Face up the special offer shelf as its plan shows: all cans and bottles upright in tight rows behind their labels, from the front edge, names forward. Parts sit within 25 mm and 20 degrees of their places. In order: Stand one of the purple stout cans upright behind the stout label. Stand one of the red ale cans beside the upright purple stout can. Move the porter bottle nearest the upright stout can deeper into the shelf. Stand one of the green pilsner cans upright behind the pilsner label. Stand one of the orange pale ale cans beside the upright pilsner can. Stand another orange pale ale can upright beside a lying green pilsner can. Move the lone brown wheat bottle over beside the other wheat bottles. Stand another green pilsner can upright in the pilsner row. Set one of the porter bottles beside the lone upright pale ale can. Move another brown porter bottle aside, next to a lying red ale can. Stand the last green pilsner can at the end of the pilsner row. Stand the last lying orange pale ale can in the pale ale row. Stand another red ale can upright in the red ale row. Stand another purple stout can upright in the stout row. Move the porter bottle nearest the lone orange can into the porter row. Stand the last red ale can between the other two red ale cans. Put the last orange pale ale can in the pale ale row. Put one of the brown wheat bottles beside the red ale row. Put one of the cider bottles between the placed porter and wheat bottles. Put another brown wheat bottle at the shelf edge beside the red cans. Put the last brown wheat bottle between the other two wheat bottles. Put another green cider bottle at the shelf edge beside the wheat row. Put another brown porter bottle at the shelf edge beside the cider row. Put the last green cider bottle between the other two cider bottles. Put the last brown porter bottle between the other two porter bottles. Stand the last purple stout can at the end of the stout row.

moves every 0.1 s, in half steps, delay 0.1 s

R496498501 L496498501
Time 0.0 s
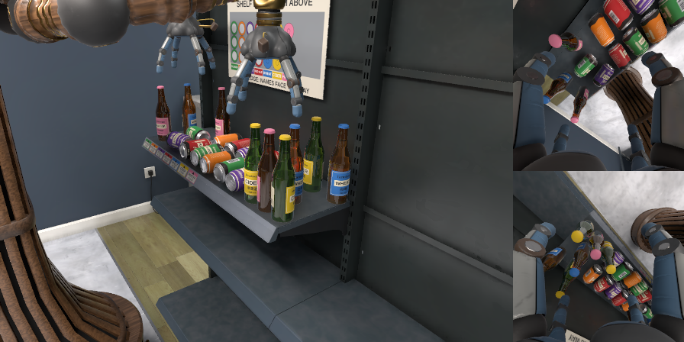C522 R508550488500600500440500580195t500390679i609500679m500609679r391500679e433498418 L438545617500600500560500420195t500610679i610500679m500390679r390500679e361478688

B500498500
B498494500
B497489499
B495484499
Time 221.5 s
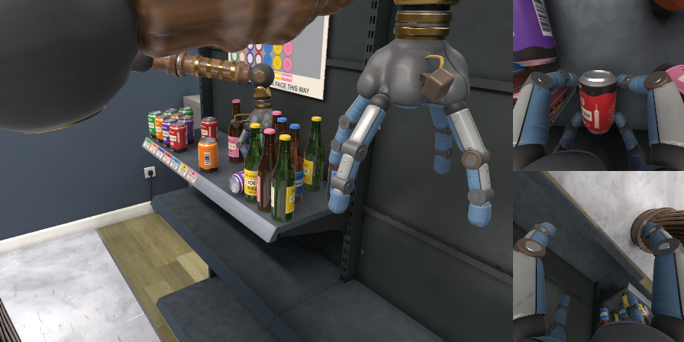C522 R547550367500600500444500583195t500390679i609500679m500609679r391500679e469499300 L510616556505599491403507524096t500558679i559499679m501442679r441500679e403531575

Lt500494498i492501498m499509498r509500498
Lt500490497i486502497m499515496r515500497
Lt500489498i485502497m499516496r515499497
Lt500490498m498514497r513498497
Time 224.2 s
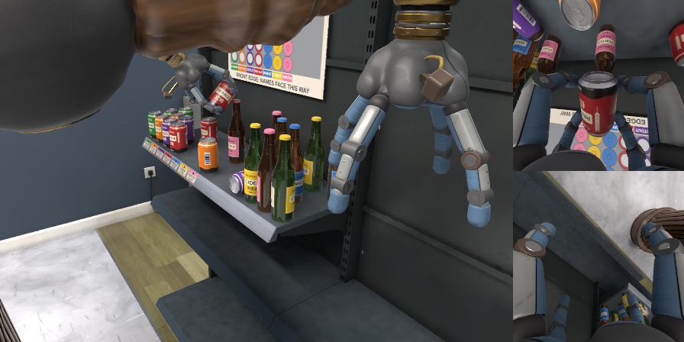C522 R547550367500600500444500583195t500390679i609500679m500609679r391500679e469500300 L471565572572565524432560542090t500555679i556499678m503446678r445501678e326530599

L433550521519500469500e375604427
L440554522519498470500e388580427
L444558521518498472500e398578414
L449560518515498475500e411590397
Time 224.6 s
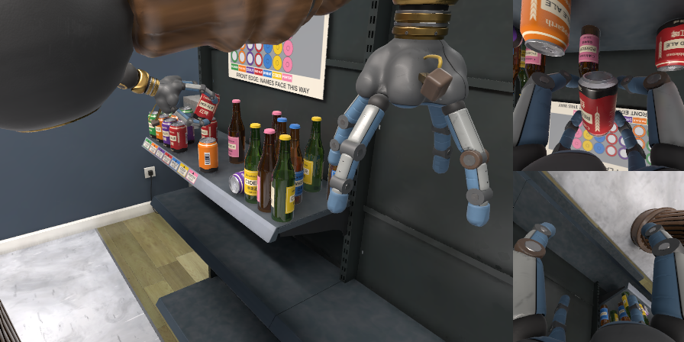C522 R547550367500600500444500583195t500390679i609500679m500609679r391500679e469500300 L457576577585541533448568552090t500555679i556500678m503446679r445501679e297553583

L454564516514498479500m491511497r511492497
L464566511512500483500
L476564509508500488500e471554424
L485562506e490528463
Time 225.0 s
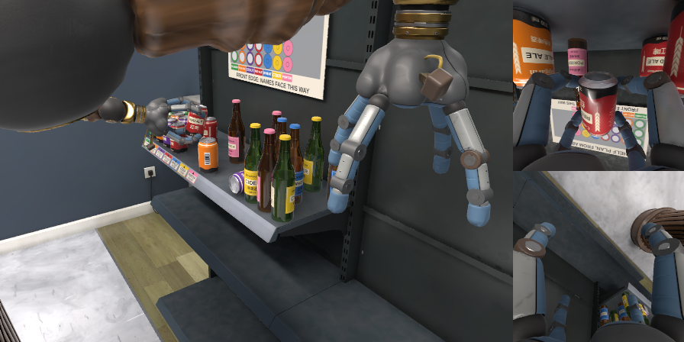C522 R547550367500600500444500583195t500390679i609500679m500609679r391500679e469500300 L448590581590522537459569559090t500555679i556500678m503446679r445501679e280572559

L493556502e501514485
L496542499e504504499
L496524501t501490498m490511497r511491497e504498506
L496512501e504496508
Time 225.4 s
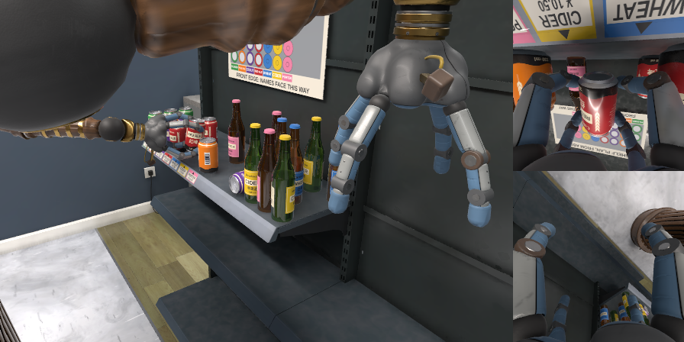C522 R547550367500600500444500583195t500390679i609500679m500609679r391500679e469500300 L447602581591519537460569560090t500555679i556500678m503446679r445501679e279577553

Le504496508
Le504496508
Le502498505
L497498501501500498500e503498503
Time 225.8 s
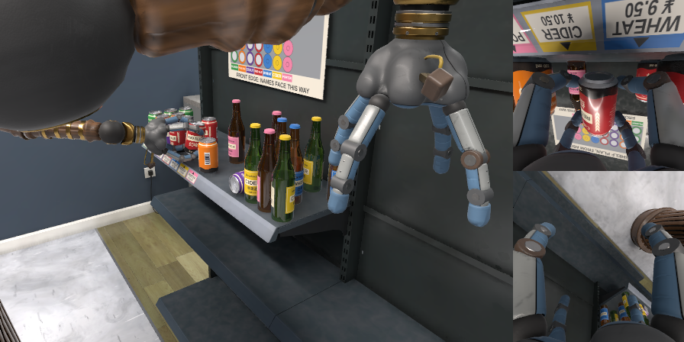C522 R547550367500600500444500583195t500390679i609500679m500609679r391500679e469500300 L446604581591520538460569560090t500556679i556500678m502446679r445501679e279577553

Le503500503
hold
L496502501
L496512501e504502499
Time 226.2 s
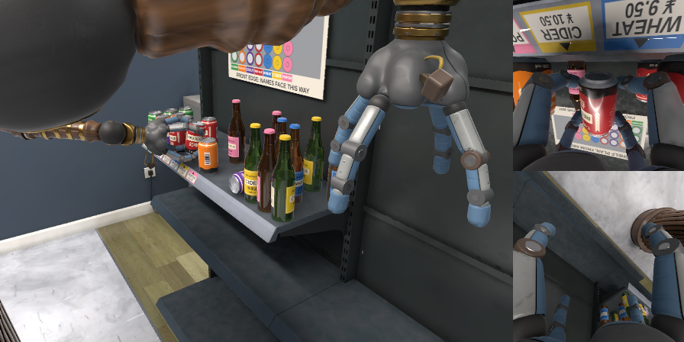C522 R547550367500600500444500583195t500390679i609500679m500609679r391500679e469500300 L446604581591519538460569560090t500556679i556500678m502446679r445501679e279577553

L496522501e504504499
L496524501498500499500t501491497i487505497m493511497r511494497e505506498
L496518499t500495499i494504499m496505499r505496499e504504499
Lt500501500i500501500m500500501r500499500e504500501
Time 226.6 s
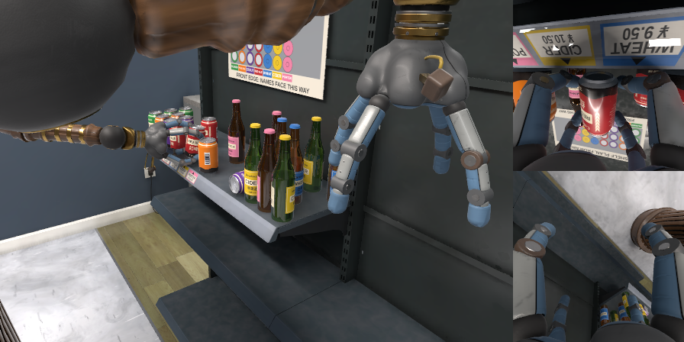C522 R547550367500600500444500583195t500390679i609500679m500609679r391500679e469500300 L446609581591519538461570560090t500556679i556500678m503446679r445501679e279578553

L498502499500500500500i501500500m500499500r499500500
Lt500502500i501500500m499498500r498499500
Lt500502500i501500500m498498500r497499500
Lt500502500i502501500m499497500r497499500
